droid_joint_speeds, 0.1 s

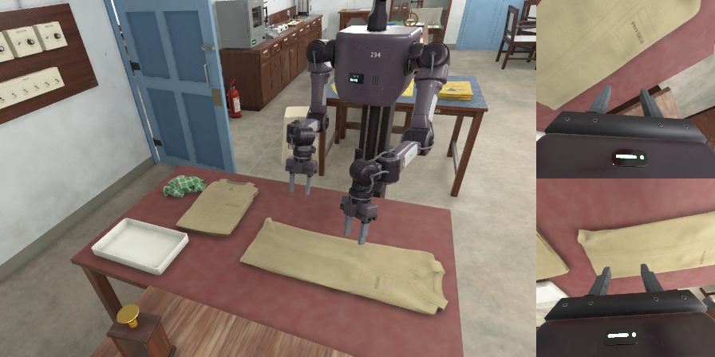R joints 10 -5 -10 98 -42 -93 44, 520 -80 216, 27 6 -96, -14 99 2, 53. L joints 33 6 -7 69 -38 -83 16, 654 192 218, 29 6 -96, 42 89 18, 53. Torso joints 916. Base. Camera 1380 423 932, -67 -50 -55, -56 82 -7

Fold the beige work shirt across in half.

[0.02, -0.01, -0.12, 0.00, 0.05, -0.03, 0.07, 0.51, 0.09, -0.07, -0.01, -0.10, 0.11, -0.07, 0.09, 0.52, 0.001, 0.000, 0.000, 0.00]
